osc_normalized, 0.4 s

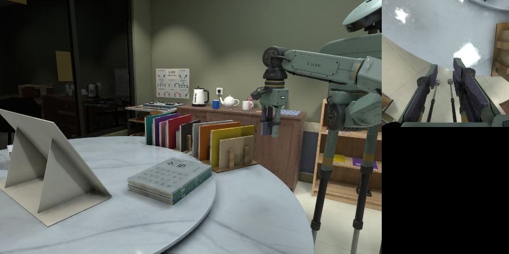R 560 -10 194, 0 0 -100, 4 -100 0, 29. Base. Camera 1089 671 379, -32 -92 -21, -95 33 1

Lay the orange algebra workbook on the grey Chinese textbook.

[0.000, 0.000, 0.000, 0.000, 0.000, 0.000, 0.52, -0.003, -0.499, 0.038]
